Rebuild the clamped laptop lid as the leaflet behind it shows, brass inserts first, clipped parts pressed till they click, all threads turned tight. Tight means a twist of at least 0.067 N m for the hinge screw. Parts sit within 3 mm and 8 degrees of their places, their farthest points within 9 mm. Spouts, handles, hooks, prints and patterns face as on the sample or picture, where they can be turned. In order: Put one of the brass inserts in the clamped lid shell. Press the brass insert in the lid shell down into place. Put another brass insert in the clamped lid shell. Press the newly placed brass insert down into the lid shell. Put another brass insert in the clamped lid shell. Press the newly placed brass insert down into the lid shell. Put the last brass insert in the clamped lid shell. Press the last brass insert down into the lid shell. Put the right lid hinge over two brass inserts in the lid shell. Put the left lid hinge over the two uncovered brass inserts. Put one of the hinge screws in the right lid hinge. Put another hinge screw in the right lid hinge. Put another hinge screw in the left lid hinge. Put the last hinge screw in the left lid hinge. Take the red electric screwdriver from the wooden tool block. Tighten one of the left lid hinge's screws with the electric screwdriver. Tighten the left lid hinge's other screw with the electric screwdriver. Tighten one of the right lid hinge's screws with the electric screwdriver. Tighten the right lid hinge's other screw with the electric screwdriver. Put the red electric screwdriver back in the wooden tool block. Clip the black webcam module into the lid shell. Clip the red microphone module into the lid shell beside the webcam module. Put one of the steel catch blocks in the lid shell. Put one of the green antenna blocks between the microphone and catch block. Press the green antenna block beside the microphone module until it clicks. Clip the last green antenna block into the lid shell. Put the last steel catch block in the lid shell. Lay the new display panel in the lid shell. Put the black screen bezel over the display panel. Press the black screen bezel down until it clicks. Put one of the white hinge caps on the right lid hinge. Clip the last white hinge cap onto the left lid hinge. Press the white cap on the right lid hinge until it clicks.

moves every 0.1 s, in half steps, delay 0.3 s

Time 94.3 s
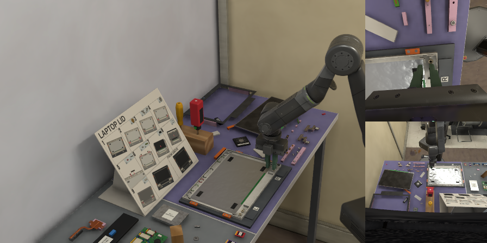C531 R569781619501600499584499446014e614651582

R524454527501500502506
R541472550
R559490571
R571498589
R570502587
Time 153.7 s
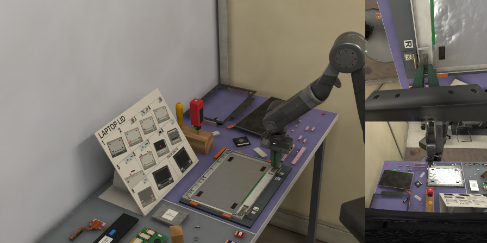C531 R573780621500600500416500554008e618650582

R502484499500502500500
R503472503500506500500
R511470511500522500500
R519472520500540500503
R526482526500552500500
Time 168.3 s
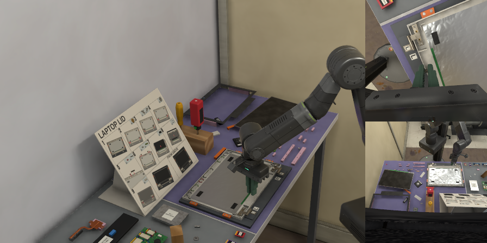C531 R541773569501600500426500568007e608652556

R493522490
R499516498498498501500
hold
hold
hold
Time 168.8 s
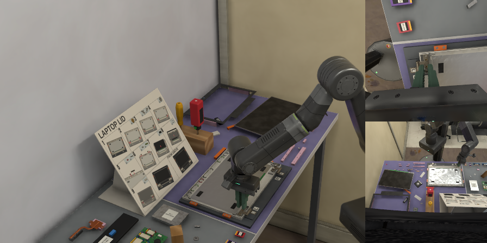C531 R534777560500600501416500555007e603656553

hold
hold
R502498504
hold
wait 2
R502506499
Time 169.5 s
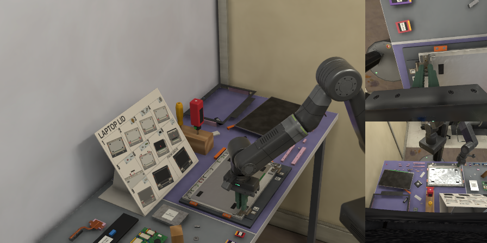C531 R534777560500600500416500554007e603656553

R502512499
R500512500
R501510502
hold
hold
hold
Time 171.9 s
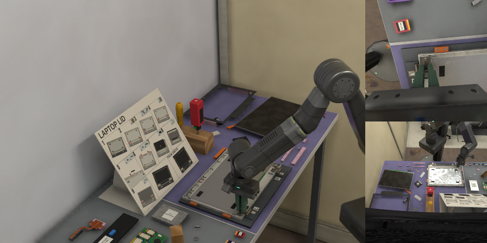C531 R534780560500600500416500554015e601657553

R503484501
R505470507500504500500
R516468522500510500500
R530476539500518500504
R548486566500532500500
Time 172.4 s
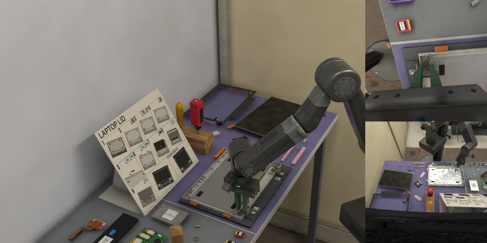C531 R535776561500600500417500556014e603656553

R564494588500544500500
R576498602500550500500
R582498611500552500500
R584500614500554500500
R584500614502556499500
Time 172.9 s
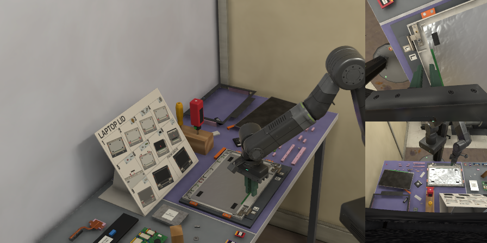C531 R551773582500600500442500582018e612650562

R583498612502556499500
R583498612502554499500
R584498614502554499500
R584500614502554499500
R584500614502556499500
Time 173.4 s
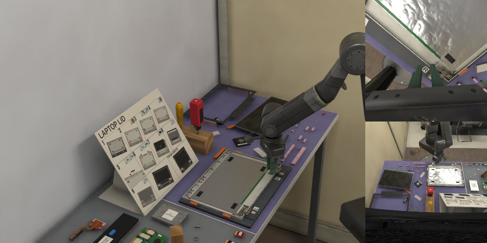C531 R571773610500600499485501599018e623646575

R583500612502554499500
R579498608502552499500
R573500599502548499500
R555508579502536499500
R538518553502524499500
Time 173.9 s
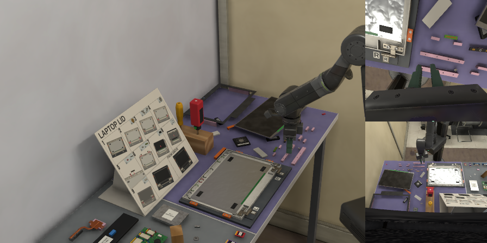C531 R593773640500600500536501593018e629647589

R521526528502514499500
R509528511
R503520503
R500506500500500500500
hold
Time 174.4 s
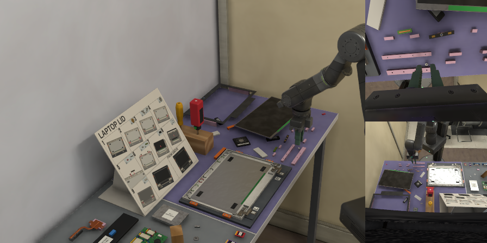C531 R602779653500600500554500584018e629650598

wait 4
R501498497
hold
hold
hold
R502504499
R501510497
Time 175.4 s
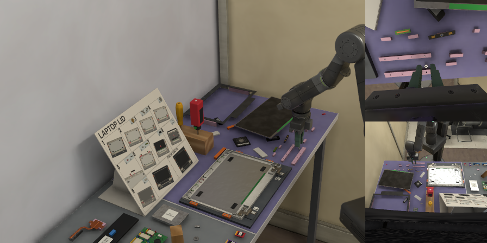C531 R602779653500600500554500584018e629650599

R501514497
R502514499
R502514499
R500512500
hold
hold
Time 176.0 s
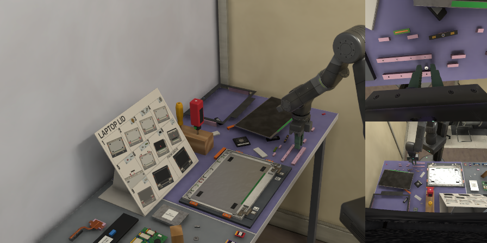C531 R602783653500600500554500584018e627652601

R503498497500500500497
hold
R502500499
hold
R502498499500500500497
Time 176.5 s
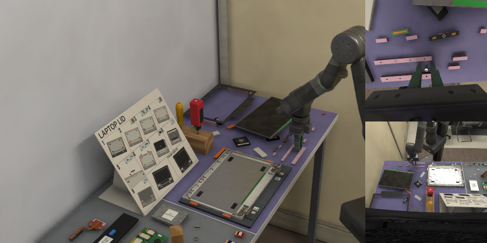C531 R602784652500600500554500584018e626652601

R501498497
R501498497500500500497
hold
R502500499500500500497
hold
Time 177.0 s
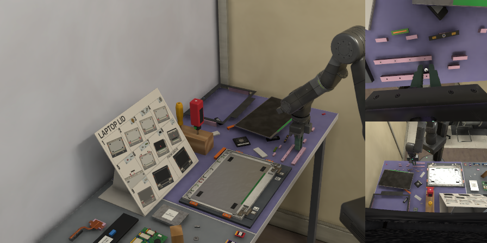C531 R602784652500600500554500584009e626652601

hold
hold
R502484499
R501468497
R498452494501502502500
R493446488500506500500
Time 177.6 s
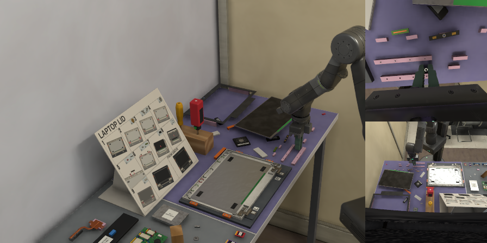C531 R602784652500600500554500584008e627652601

R481460471500514500500
R465480450500524500500
R445494423500536500500
R431498405500544500500
R426498393500550500500
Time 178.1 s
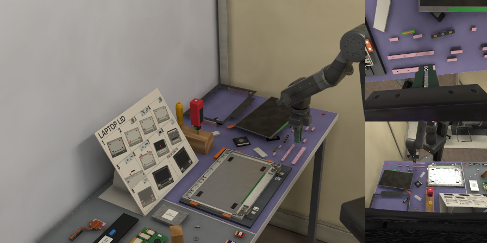C531 R599773648500600500561500580008e631647592

R422498390500552500500
R421500388499554503500
R421500388499554503500
R420500389498552501500
R420500389498552501500
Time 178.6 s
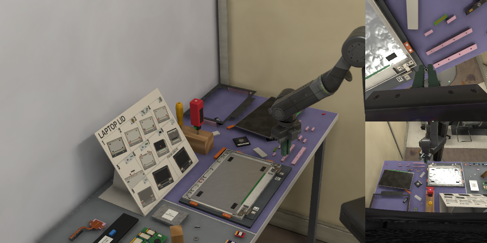C531 R579772622501600501589499546008e625646578

R420500389498554501500
R420498389499554503500
R420498389499554503500
R422500390498552501500
R425500395498550501500
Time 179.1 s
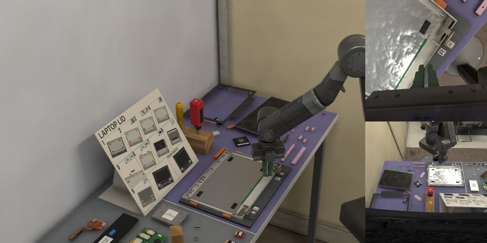C531 R557772592501600500600499498008e616648566

R430500404498546501500
R443504422498538501500
R459510446500526500500
R478518470501514502500
R493524488499506503500
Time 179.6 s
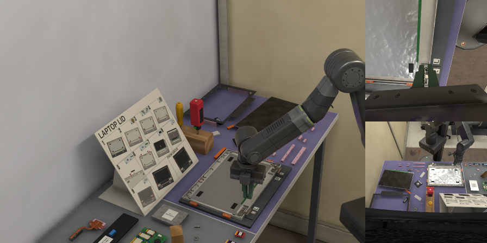C531 R537773564501600500589500454008e606654554

R499516498
hold
R501500502500500500500
hold
hold
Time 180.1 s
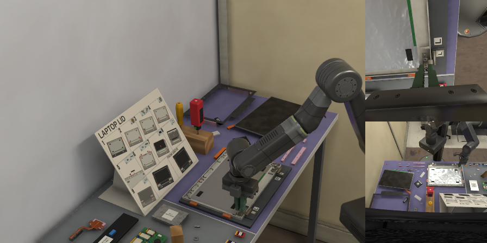C531 R533777558500600500584500446008e602657552

R503504501
R503510501
R503512501
R501510502
hold
hold
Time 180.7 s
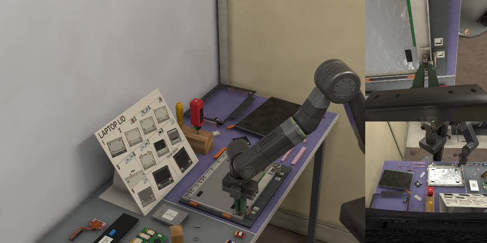C531 R533779558500600500584500446008e601657552

hold
R500498500500500500507
hold
hold
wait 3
R503496501
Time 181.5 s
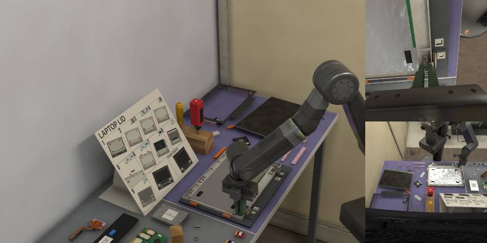C531 R533780558500600500584500446015e600658552

R503486501
R503476501
R503470501
R503470501
R502482499
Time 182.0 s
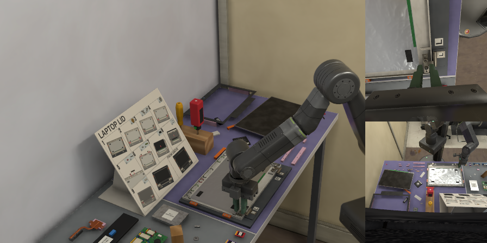C531 R533777558500600500584500446015e602657552

hold
hold
R501498502
B500500499
B503503491
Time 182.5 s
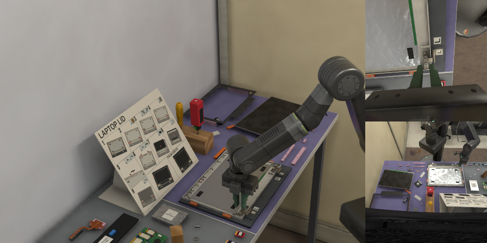C531 R533773558500600500584500446015e604655552

B509507476
B516512460
B522516446
R502500504 B525519437
B527520433
B526519434
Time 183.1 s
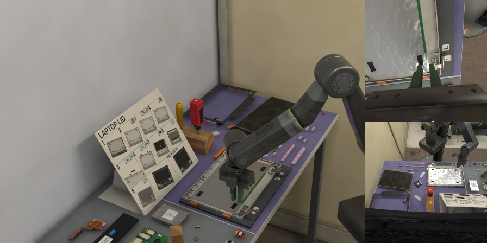C531 R529773573500600500579500439015e598655564

B524517439
B519514449
B514511463
B508506480
hold
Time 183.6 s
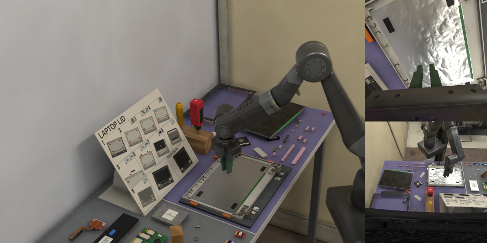C531 R526774619500600500561500421015e592655589

hold
hold
hold
hold
hold
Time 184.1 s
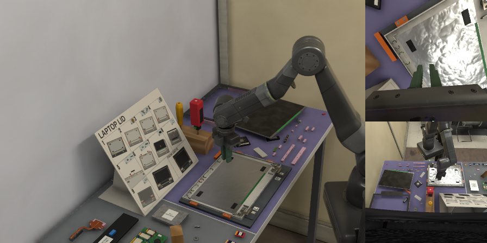C531 R527773624500600500558500419015e591655593

hold
R499490507500490500540
R495476513500480500540
R489458524500464500540
R486444532500450500540
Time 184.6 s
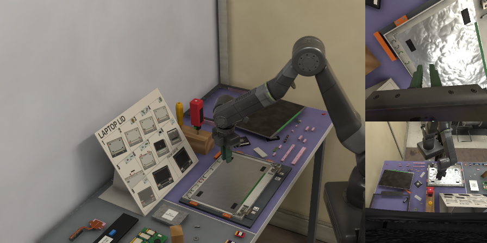C531 R527773625501600500560500420015e591655593

R483438538500442500530
R482436540500440500500
R481434541500438500500
R482434540500438500500
R482434540500440500500
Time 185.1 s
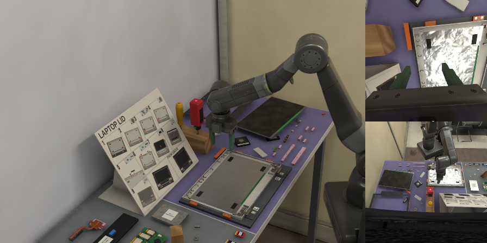C531 R523758634500600500589500455070e594654596

R482434540500440500500
R482436540500438500500
R481438541500438500500
R479440542500440500500
R479442542500440500500
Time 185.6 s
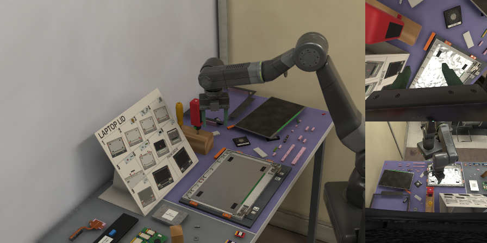C531 R517741645500600500599500511070e594655600

R477448543500438500500
R473454544500438500500
R470464546500440500500
R467476545500444500500
R473490538500458500500
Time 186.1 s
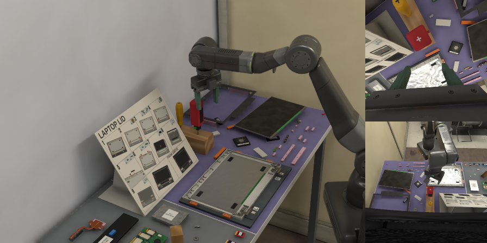C531 R510726656500600500577500563070e588660606

R480500524500474500500
R491502510501488502500
hold
hold
R502498499500500500500
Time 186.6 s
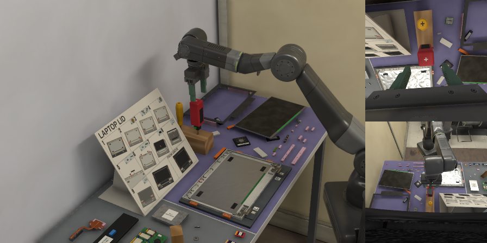C531 R504724665500600500552500585070e580669612

hold
hold
hold
hold
R504498498
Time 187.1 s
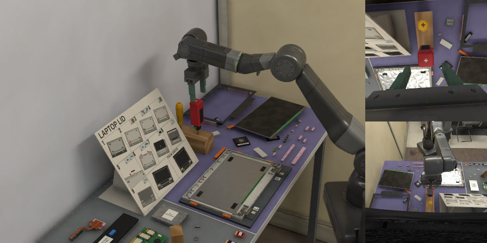C531 R504724665500600500552500585070e580669612

R506498498
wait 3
R494510502500502500500
R490524507500504500500
R490544507
R493558505500502500500
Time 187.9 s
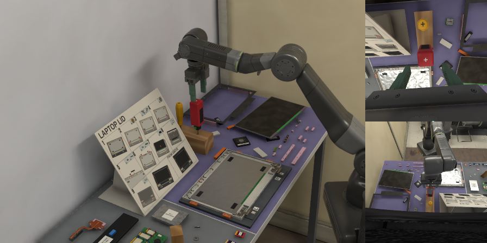C531 R504724665500600500552500585070e580669612

R499570503
R501574502
R502558499
R502536499
R503516497
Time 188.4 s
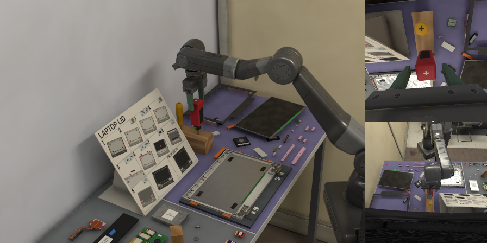C531 R502739667501600500554500584070e577672613

hold
R502498499
R502498499500500500460
R502498499500500500460
R502498499500500500460
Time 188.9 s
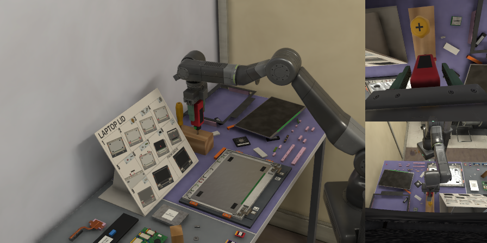C531 R502746666500600500554500584070e576673614

R502498499500500500460
R502498499500500500460
R502498499501500502490
R502498499501500502490
R502498499500500500490
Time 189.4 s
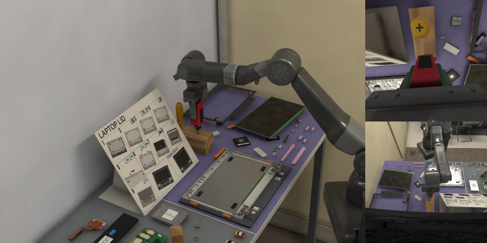C531 R502746667501600500554500584042e576673614

hold
hold
hold
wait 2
R502484499
R502464499
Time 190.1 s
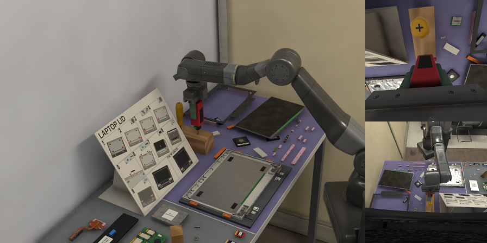C531 R502746667500600500554500584042e576673614

R504432498
R504410498
R502408495
R504428489
R510458472
R517482449
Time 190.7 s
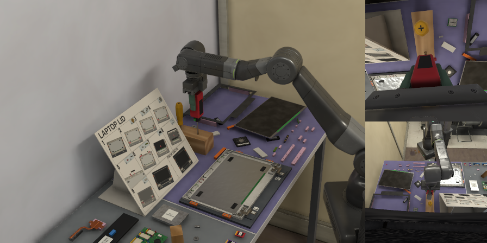C531 R502731667500600500554500584042e578671613

R525496417
R532506393
R537510378
R539512372500500500500
R540512370
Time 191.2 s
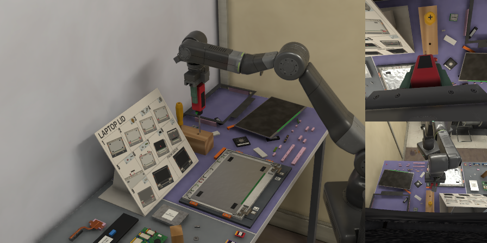C531 R506724653500600500554500584042e586660603

R540512370
R540512370
R539512372
R539512372
R539512372
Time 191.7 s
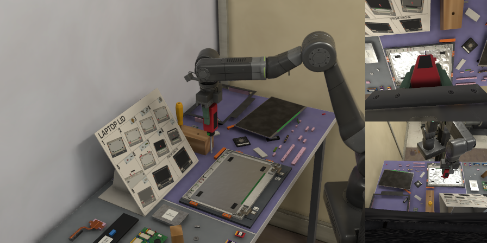C531 R515729618500600500554500584042e602648586

R541512372
R539512372
R537510378
R534512387
R529512409
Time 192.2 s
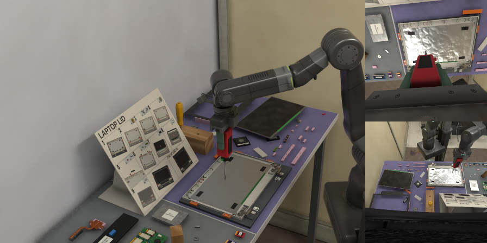C531 R526733583500600501554499584042e614643575

R520514435
R511520465
R505524487
R502516499
hold
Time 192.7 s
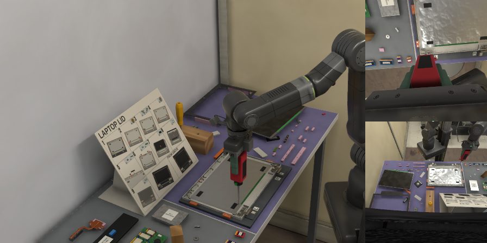C531 R533738558500600500554500584042e617643569

hold
hold
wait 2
R502498506
hold
hold
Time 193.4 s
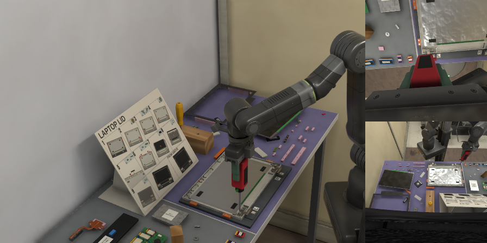C531 R533740557500600500554500584042e616643569

hold
R503500501
R504504500
R504508500
R503510503
R502510504
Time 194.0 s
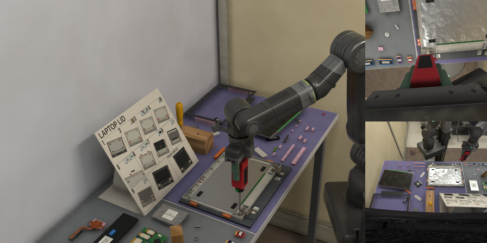C531 R533741558500600500554500584042e616643569

R503512501
hold
hold
hold
hold
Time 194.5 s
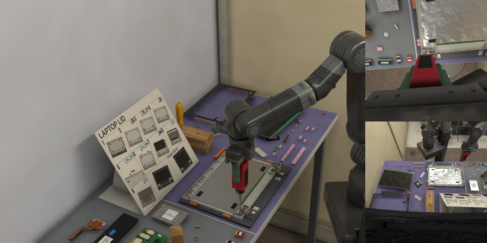C531 R533742558500600500554500584042e616643569

R503512503
hold
hold
hold
hold
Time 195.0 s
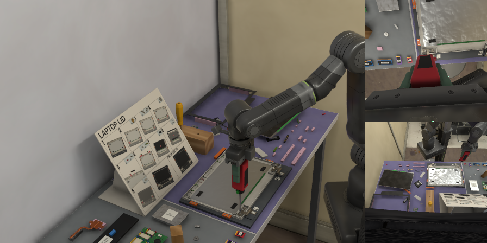C531 R533742558500600500554500584042e616643569

hold
hold
hold
hold
hold
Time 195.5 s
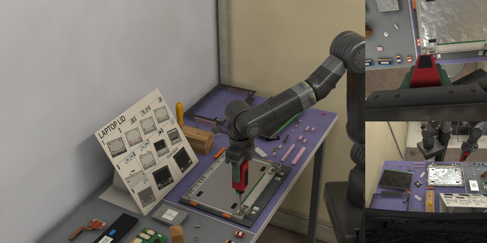C531 R533742558500600500554500584042e616643569

hold
hold
hold
hold
hold
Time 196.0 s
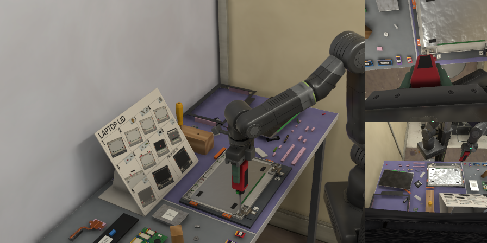C531 R533742558500600500554500584042e616643569

hold
hold
hold
hold
hold
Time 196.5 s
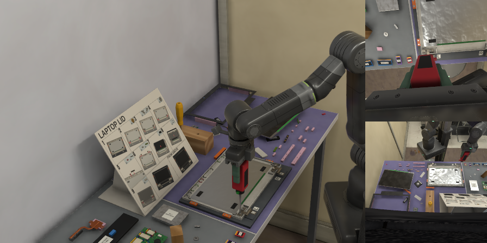C531 R533743558500600500554500584042e616643569

hold
hold
hold
hold
hold
